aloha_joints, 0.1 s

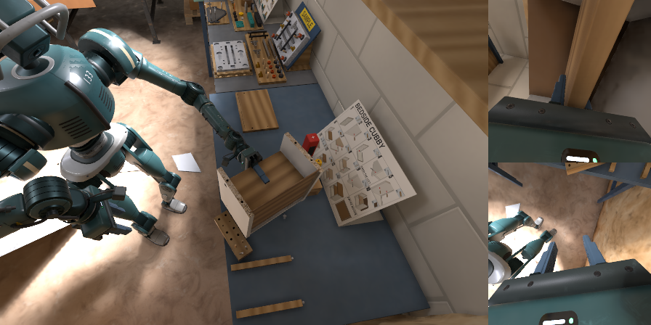R joints 129 66 -115 124 108 -79 1, 382 -237 1129, 12 16 -98, 81 -59 0, 50. L joints 44 25 -53 72 -17 2 -24, 683 72 1008, 81 -59 -2, -3 0 -100, 16. Torso joints 464. Base. Camera 740 -296 1712, -19 50 -85, 93 36 1
[0.759, 0.443, -0.922, 1.261, -0.304, 0.040, -0.427, 0.14, 2.252, 1.146, -2.011, 2.162, 1.892, -1.384, 0.019, 0.45, 0.464, 0.000, 0.000, 0.000]

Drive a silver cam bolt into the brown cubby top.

[0.746, 0.439, -0.890, 1.280, -0.313, 0.046, -0.441, 0.00, 2.255, 1.152, -2.011, 2.171, 1.890, -1.385, 0.023, 0.45, 0.465, 0.000, 0.000, 0.000]
